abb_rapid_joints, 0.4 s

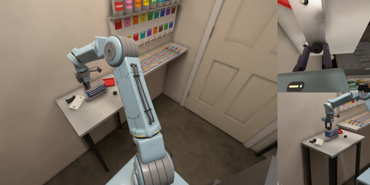R joints 27 43 36 83 -47 74 -103, 635 -58 122, 0 0 -100, -99 -10 0, 38. Torso joints 463. Base. Camera -1 127 635, 52 -50 -69, -70 -72 0
MoveAbsJ [27.0,42.8,36.1,83.0,-47.3,74.2,-102.8], vmax, fine, tool0;
g_MoveTo 37.7;
Set_torso [463.2];
Set_base [0.0,0.0,0.0];

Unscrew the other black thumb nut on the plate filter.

MoveAbsJ [19.6,40.9,25.5,82.3,-38.5,71.8,-57.4], vmax, fine, tool0;
Set_base [0.1,0.0,0.0];
